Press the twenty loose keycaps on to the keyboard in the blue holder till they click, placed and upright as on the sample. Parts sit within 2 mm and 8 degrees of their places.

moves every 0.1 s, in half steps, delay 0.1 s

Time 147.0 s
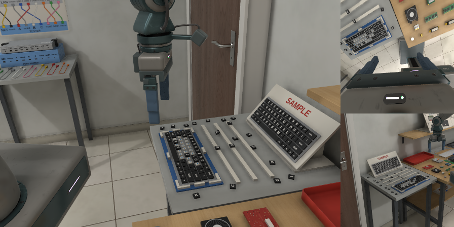C526 R491566387500600500483500401110e429456353

hold
B497500504
B490500514
B480499529
B470499544
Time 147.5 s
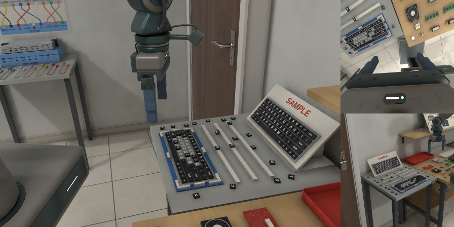C526 R487566391499600500487500401110e425456355

R495498503 B461498556
B454497565
B449496574
R497500501 B446496578
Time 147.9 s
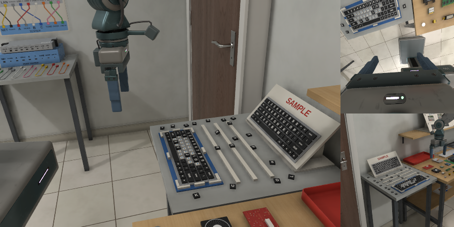C526 R459566408500600500504500400110e405456362

B444496578
B445496577
B447496574
B452497568
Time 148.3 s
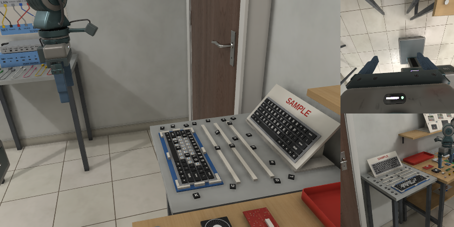C526 R421566422500600499526499404110e379456365

B459497558
R503500499 B467498546
R504500499 B476499533
B486499516
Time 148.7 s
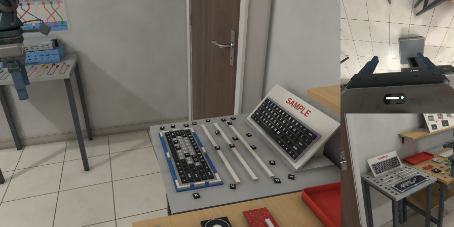C526 R398566426500600499539499408110e365456364

R504500499 B496499508
R504502499 B504499510
B510500521
R500500500 B514500535
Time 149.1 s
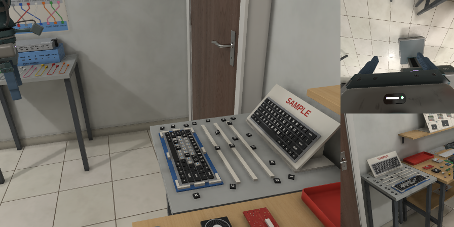C526 R395566428500600500542500409110e362456364

B519500548
B523501557
B527501566
R499500502 B530502574
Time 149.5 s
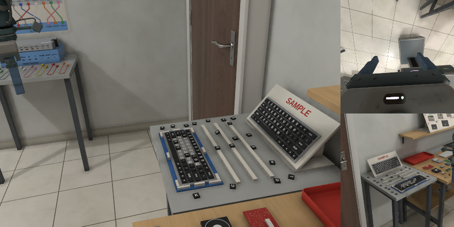C526 R390566437500600500553500415110e365456369

B533502580
B535503587
B536503589
B537503590
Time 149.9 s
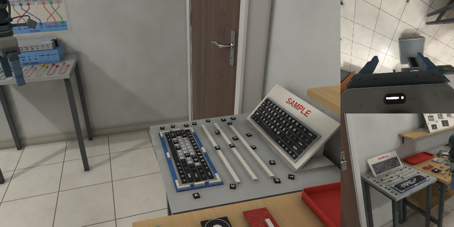C526 R377566455500600500572500430110e370456384

R498500499 B537503588
B536503586
B534503583
B532503577
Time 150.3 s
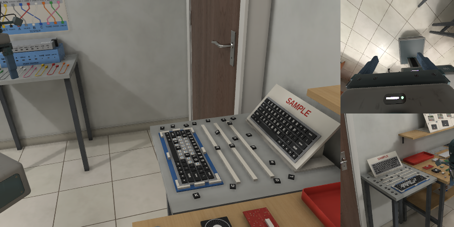C526 R361566469500600499586500449110e371456398

B529503569
R502500501 B525502559
B521502548
B517502537
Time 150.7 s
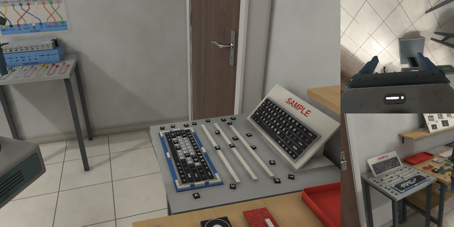C526 R347566476500600500594500465110e369456408

B512501527
R503500499 B507501514
B504501502
B506501491
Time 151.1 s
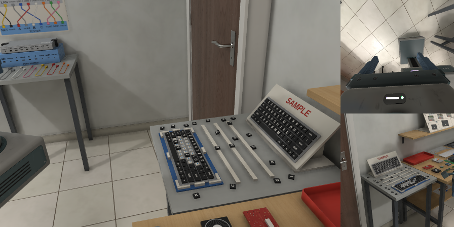C526 R343566478500600500595500470110e369456412

B512501479
R501500503 B521501466
R503500503 B529500453
B535499441
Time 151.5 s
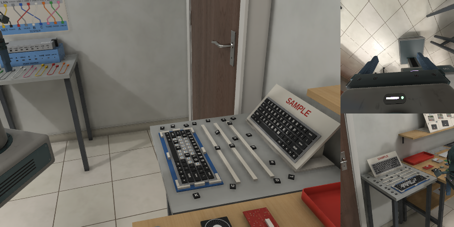C526 R353566487500600500593500463110e374456419

R504500501 B540498430
B545497423
B550497417
B553496413
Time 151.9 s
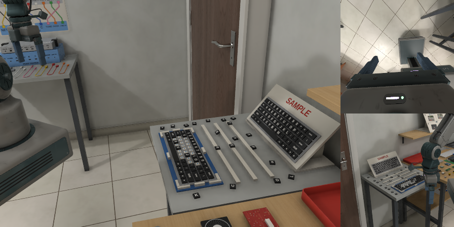C526 R382566505500600500584500446110e388456434

R502500501 B555495411
B555495409
B555495412
B553495415
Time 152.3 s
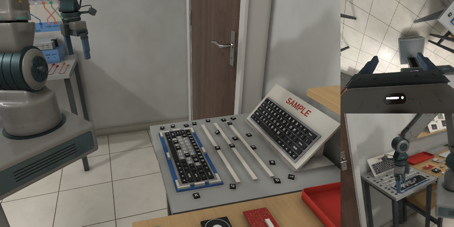C526 R416566518500600499571500429110e404456445

B551495419
B547496426
B543496435
B537497445
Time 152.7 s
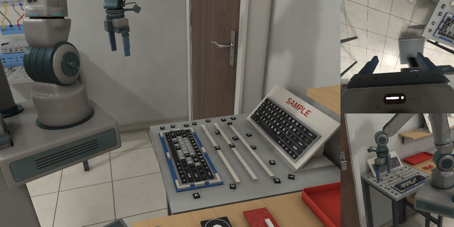C526 R458566523500600499552500414110e432456456

B530497455
R498500499 B523498467
B516498478
B508499490
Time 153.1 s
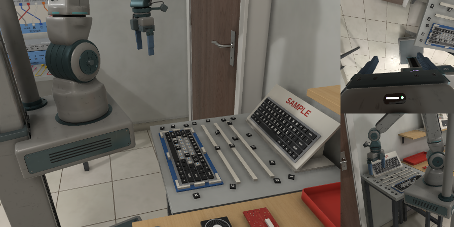C526 R476566522500600500542500409110e444456459

R496498501
R496498501
hold
hold
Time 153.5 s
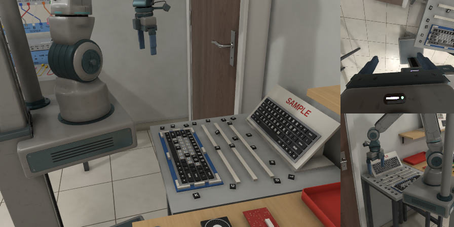C526 R476566522500600500542500409110e444456459

hold
hold
R523496480501502498500 B500500500
R549492457502504494500
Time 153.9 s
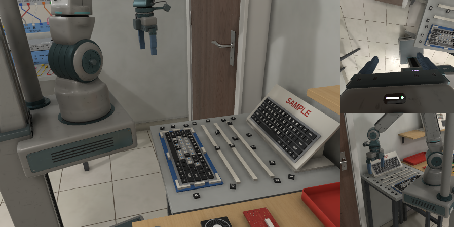C526 R478566521500600500541499409110e444456458

R576486432501508490500
R589484417502508488500
R600482410502510486500
R603482409504510487500
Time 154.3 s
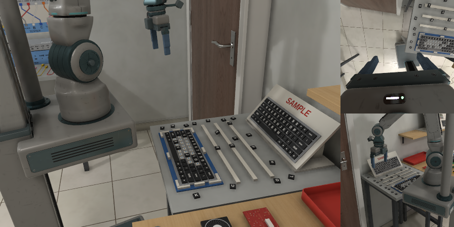C526 R492563508507600501537498407110e443455453

R603482409502510486500
R603482409502510486500
R601482408502510486500
R601482408504510487500
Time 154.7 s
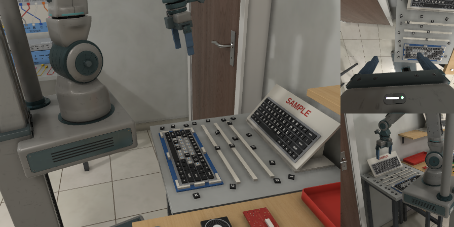C526 R513559490516599503530498405110e442454447

R603482409504510487500
R604482409504510487500
R603484409504510487500
R600484410502508486500
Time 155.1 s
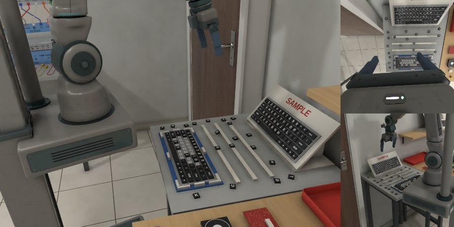C526 R536555469525597505523499403110e448455446

R594484415502508488500
R586484422504508489500
R564488443503506490500
R539492464502504494500
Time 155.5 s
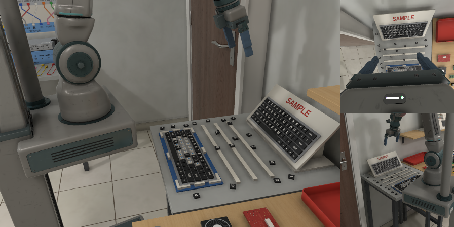C526 R553553453533594506518500402110e456456447

R517496486
hold
hold
hold
R500500500
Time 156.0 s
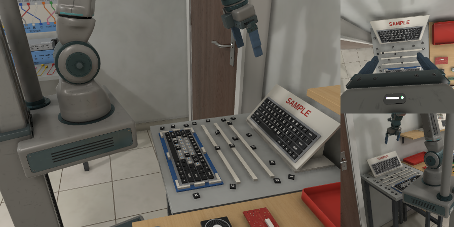C526 R555552451534594505517500401110e457457447

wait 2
R500502500
R500510500e499510502
R500522500e499522502
R500532500e497534501
R500540500e500540500
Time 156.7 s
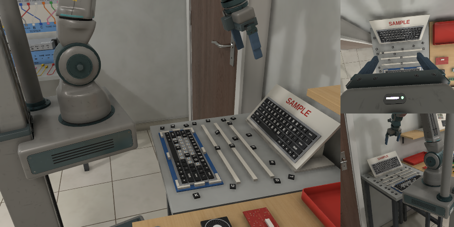C526 R555555451534594505517500401110e457460447

R500550500e502544501
R500554500e504546501
R500552500e502546501
R500548500e500546500
